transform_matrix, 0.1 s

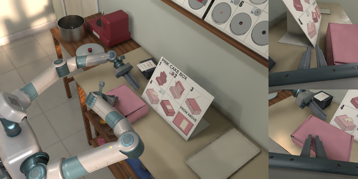R 624 25 923, 67 35 -65, 46 -89 1, 14. L 815 64 871, 15 -87 -48, -95 -26 17, 17. Base. Camera 58 -981 2156, 40 57 -71, 82 -58 0
right matrix: 0.578 0.464 0.672 0.624 0.307 -0.886 0.347 0.025 0.756 0.005 -0.654 0.923; gripper: 0.014
left matrix: 0.269 -0.951 0.150 0.815 -0.428 -0.257 -0.866 0.064 0.863 0.169 -0.477 0.871; gripper: 0.017
base: 0.000 0.000 0.000

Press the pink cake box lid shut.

right matrix: 0.580 0.465 0.669 0.623 0.310 -0.885 0.347 0.024 0.754 0.006 -0.657 0.908
left matrix: 0.444 -0.862 0.245 0.823 -0.316 -0.407 -0.857 0.079 0.838 0.304 -0.453 0.878; gripper: 0.020
